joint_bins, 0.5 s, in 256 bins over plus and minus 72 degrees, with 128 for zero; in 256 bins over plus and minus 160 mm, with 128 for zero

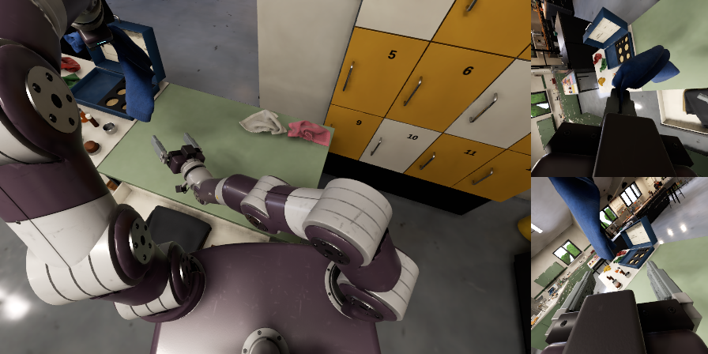R joints -55 38 81 20 -157 52 -165, 484 296 471, 80 60 2, 53 -68 -50, 94. L joints 14 3 12 85 -28 37 -51, 542 378 763, 59 44 -67, -53 -41 -74, 8. Torso joints 876. Base. Head 0 60. Camera 9 2 1062, 50 0 -87, 0 -100 0

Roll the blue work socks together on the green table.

128 128 128 128 128 128 128 255 126 124 127 125 117 127 136 13 128 128 128 128 128 128
